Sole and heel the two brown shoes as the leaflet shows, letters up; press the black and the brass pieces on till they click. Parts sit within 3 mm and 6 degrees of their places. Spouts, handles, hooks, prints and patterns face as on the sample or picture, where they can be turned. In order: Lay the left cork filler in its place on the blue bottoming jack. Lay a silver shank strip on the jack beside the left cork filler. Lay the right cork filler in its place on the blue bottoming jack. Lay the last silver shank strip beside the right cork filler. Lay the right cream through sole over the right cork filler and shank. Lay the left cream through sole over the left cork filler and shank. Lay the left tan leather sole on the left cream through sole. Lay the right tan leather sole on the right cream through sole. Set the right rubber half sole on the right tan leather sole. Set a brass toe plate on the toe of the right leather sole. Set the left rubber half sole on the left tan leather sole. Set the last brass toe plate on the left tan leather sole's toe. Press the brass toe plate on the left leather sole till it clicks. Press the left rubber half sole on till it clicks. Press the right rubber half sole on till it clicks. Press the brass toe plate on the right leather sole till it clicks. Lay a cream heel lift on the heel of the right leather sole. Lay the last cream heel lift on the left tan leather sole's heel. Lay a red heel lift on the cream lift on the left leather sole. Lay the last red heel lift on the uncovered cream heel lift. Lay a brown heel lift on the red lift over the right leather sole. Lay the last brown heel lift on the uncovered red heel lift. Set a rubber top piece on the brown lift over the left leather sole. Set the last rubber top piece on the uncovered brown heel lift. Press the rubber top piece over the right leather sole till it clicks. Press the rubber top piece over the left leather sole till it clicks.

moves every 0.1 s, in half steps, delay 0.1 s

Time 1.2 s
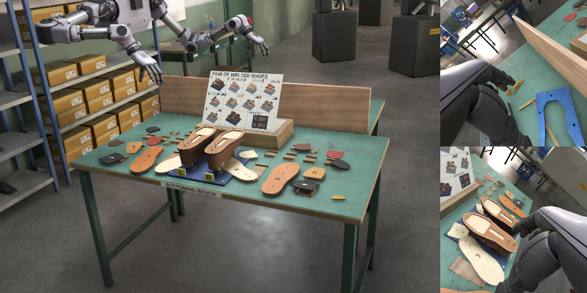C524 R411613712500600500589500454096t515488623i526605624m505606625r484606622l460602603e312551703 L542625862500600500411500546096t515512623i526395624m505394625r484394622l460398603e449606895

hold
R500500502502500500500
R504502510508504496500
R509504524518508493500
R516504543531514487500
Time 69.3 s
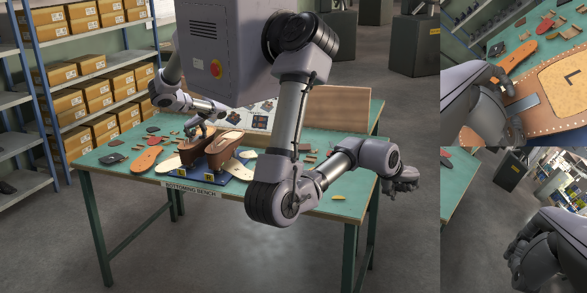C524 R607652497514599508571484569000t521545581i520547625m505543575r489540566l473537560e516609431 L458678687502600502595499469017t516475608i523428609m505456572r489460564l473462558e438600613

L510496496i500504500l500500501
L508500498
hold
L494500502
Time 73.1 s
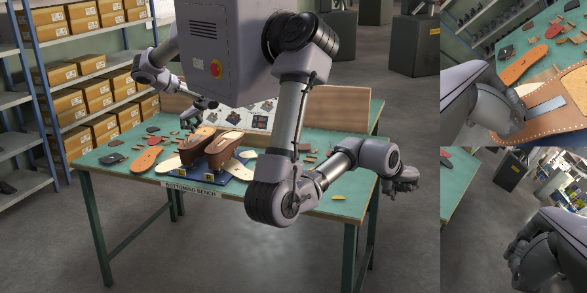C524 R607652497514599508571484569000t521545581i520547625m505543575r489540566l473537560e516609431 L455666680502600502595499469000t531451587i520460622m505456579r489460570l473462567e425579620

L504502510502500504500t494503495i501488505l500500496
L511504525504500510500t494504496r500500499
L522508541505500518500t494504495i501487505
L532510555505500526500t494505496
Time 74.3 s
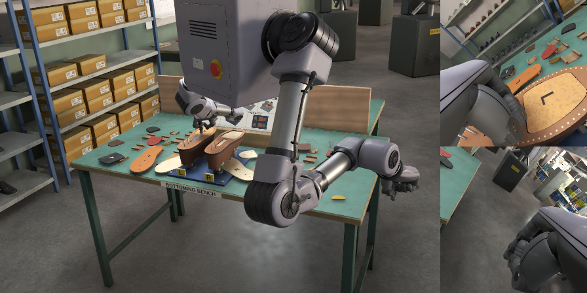C524 R607652497514599508571484569000t521545581i520547625m505543575r489540566l473537560e516609431 L463674697475597507592526470000t527459582i520453624m505456574r489460566l473462560e464610615

L496502496t498500499i500498500
L496500494t498499499
L496500494t498499499
L498500496t497499499i500497501
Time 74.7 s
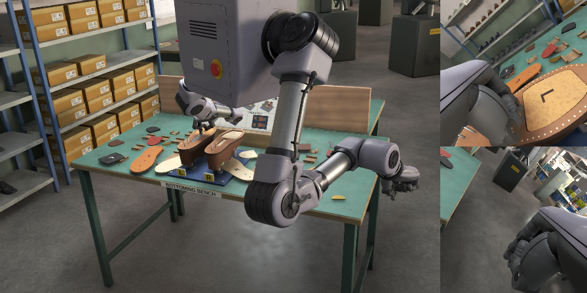C524 R607652497514599508571484569000t521545581i520547625m505543575r489540566l473537560e516609431 L463674696475597508592526470000t525458581i520454624m505456574r489460566l473462560e463610615

L498494498t498499499i500497501
L500482502
L502468502t499499499i500498501
L500452500t499498499
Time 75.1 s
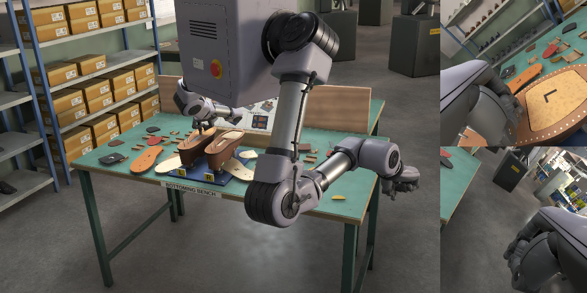C524 R607652497514599508571484569000t521545581i520547625m505543575r489540566l473537560e516609431 L462673696475597508592526470000t522457581i520454624m505456574r489460566l473462560e461610615

L498448498i500499500
L498452498
L500468500
L500486500i500501500
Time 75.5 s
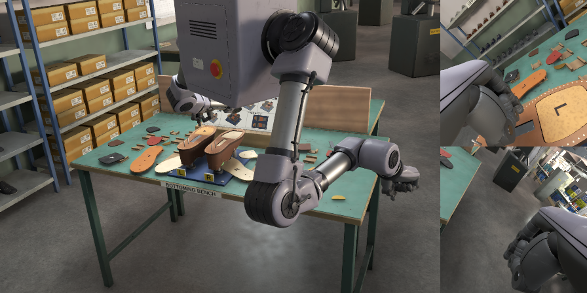C524 R607652497514599508571484569000t521545581i520547625m505543575r489540566l473537560e516609431 L462662696475597508592526470000t521456580i520453624m505456574r489460566l473462560e454606616

Li500502500
Li500501500
Li500499500
L496504498
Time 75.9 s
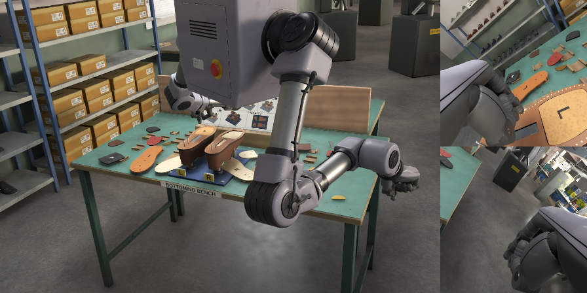C524 R607652497514599508571484569000t521545581i520547625m505543575r489540566l473537560e516609431 L462661696475597508592526470000t521456580i520454624m505456574r489460566l473462560e453605617

L490512492
L483520483
L475526477
L473530475
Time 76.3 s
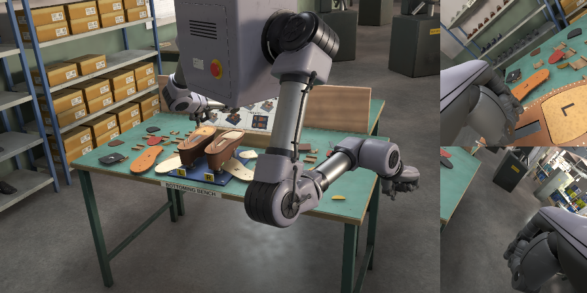C524 R607652497514599508571484569000t521545581i520547625m505543575r489540566l473537560e516609431 L460664693475596508592526470000t521456580i520455624m505456574r489460566l473462560e451605616

L475530477
L483528483
L492530492
L498528496
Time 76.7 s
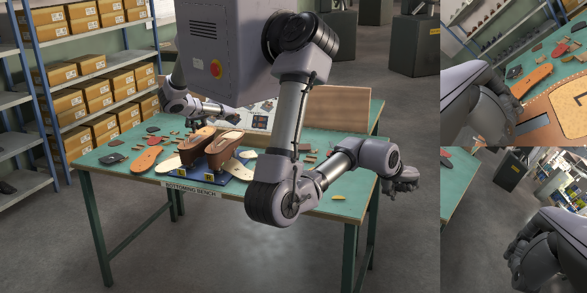C524 R607652497514599508571484569000t521545581i520547625m505543575r489540566l473537560e516609431 L455670689475596508592526470000t521456580i520455624m505456574r489460566l473462560e447606612

L500524500
L500516500
L504506498
L504500498
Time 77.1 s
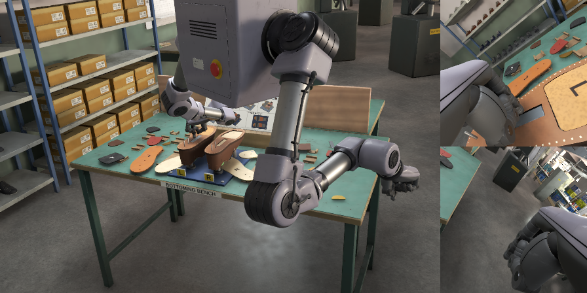C524 R607652497514599508571484569000t521545581i520547625m505543575r489540566l473537560e516609431 L455674689475597508592526470000t521456580i520455624m505456574r489460566l473462560e450608611

L504500498
L504500498i500498501
L506500498
L504494498
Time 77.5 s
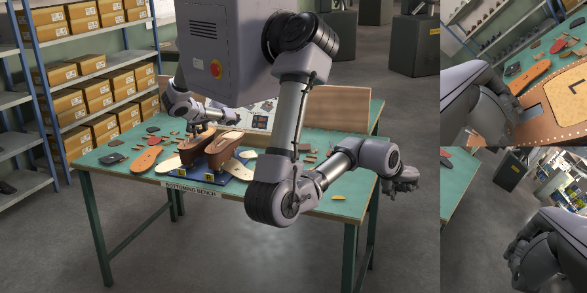C524 R607652497514599508571484569000t521545581i520547625m505543575r489540566l473537560e516609431 L456674688475596508592526470000t521456580i520454624m505456574r489460566l473462560e451609610

L498484500
L496468502
L500450502
L502446500
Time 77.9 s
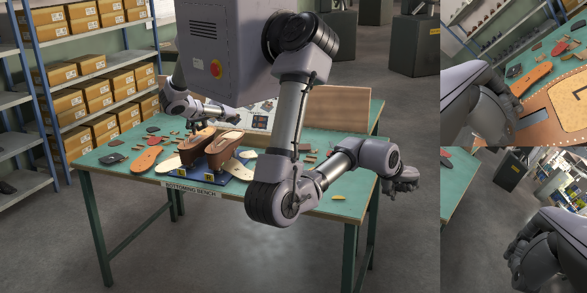C524 R607652497514599508571484569000t521545581i520547625m505543575r489540566l473537560e516609431 L456669688475597508592526470000t521456580i520453625m505456574r489460566l473462560e448607611

L502456498
L502470498
L502486500
hold
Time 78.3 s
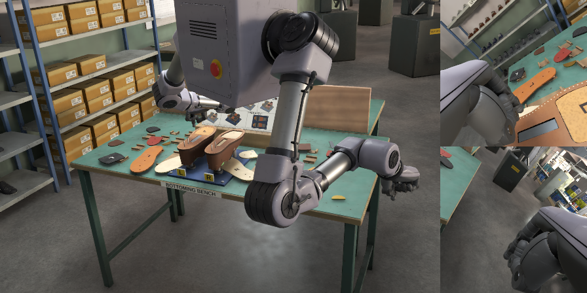C524 R607652497514599508571484569000t521545581i520547625m505543575r489540566l473537560e516609431 L457661688475597508592526470000t521456580i520453625m505456574r489460566l473462560e442602614

hold
Lt500500503i500497501m500500501
Lt499502516i501483504m500499511
Lt497518538i503462504m500490532
Lt495546541i504453501m500461547
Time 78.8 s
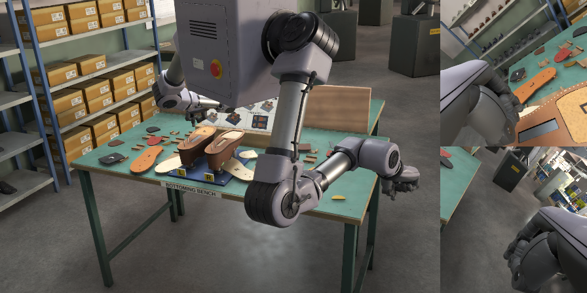C524 R607652497514599508571484569000t521545581i520547625m505543575r489540566l473537560e516609431 L457661688475597508592526470000t521456590i521444627m505456581r489460566l473462560e442601614

Lt495551527i504457496m500441538
Lm500448518
Lt499519498m500475504
Lm500490499
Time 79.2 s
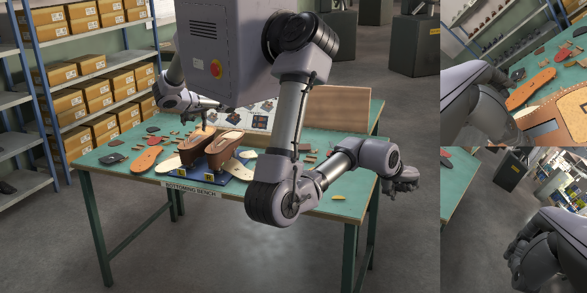C524 R607652497514599508571484569000t521545581i520547625m505543575r489540566l473537560e516609431 L457661688475597508592526470094t515506625i526397625m505399626r489460566l473462560e442601614

hold
L504500498t500496501i500502501m500500499
L516500493500508498500t500491501i499506501m500506500
L535502486500516496500t500489501i499509501m500510500
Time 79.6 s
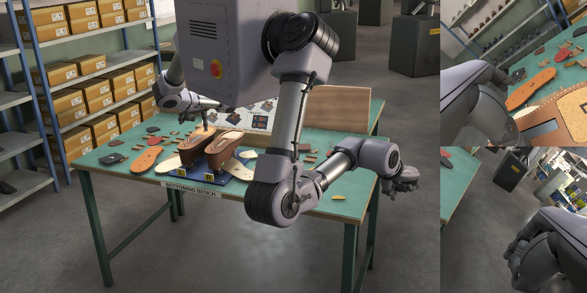C524 R607652497514599508571484569000t521545581i520547625m505543575r489540566l473537560e516609431 L457661688475596508592526470096t515511623i526395625m505394625r489460566l473462560e442602614

L555506476500524496500t500489500i499510500m500511500
L575508471502530496500t500496500i499510500m500511500
L592512466502536494500t500496500i500503500m500505500
L600514462500540492500t500497500i500504500m500505500
